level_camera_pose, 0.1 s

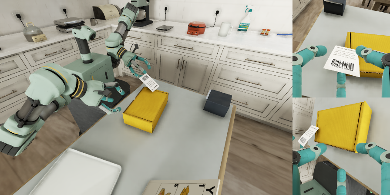R -126 362 412, 57 69 44, -55 72 -42, 60, tips 0 -38 147, 33 19 147, -33 19 147. L -11 382 687, 77 53 -36, -6 -50 -86, 59, tips 0 37 147, 32 -19 147, -32 -19 147. Base. Camera 555, 0 64 76, 100 1 0
R469591353557569544445572458060t500500500i500500500m500500500 L497595422577553464494450414059t500500500i500500500m500500500 B500500500

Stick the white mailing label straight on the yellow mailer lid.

R469591353557570544444572458049t500508500i493496500m507495500 L497594421577553464494450414060
